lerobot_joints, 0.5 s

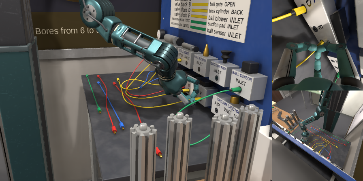R joints 41 9 61 42 -82 -8, 475 -146 46, 75 3 -66, 36 -85 38, 1, tips 0 -10 137, 5 3 134, -9 5 137. Torso joints 841. Base. Camera 54 -895 375, 25 91 -34, 97 -26 1
{"j1.pos": 40.8, "j2.pos": 9.4, "j3.pos": 61.3, "j4.pos": 41.6, "j5.pos": -81.9, "j6.pos": -8.5, "grip.pos": 1, "thumb_x.pos": 0.0, "thumb_y.pos": -9.9, "thumb_z.pos": 137.0, "index_x.pos": 4.8, "index_y.pos": 2.8, "index_z.pos": 134.1, "middle_x.pos": -9.2, "middle_y.pos": 5.3, "middle_z.pos": 137.2, "t1.pos": 841.1, "forward.pos": 0.0, "left.pos": 0.0, "turn_left.pos": 0.0}

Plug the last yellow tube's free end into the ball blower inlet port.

{"j1.pos": 42.7, "j2.pos": 5.5, "j3.pos": 70.3, "j4.pos": 40.7, "j5.pos": -87.2, "j6.pos": -6.7, "grip.pos": 16, "thumb_x.pos": 0.0, "thumb_y.pos": -20.0, "thumb_z.pos": 137.2, "index_x.pos": 16.7, "index_y.pos": 9.7, "index_z.pos": 136.4, "middle_x.pos": -16.9, "middle_y.pos": 10.0, "middle_z.pos": 136.7, "t1.pos": 841.2, "forward.pos": 0.2, "left.pos": 0.0, "turn_left.pos": 0.0}
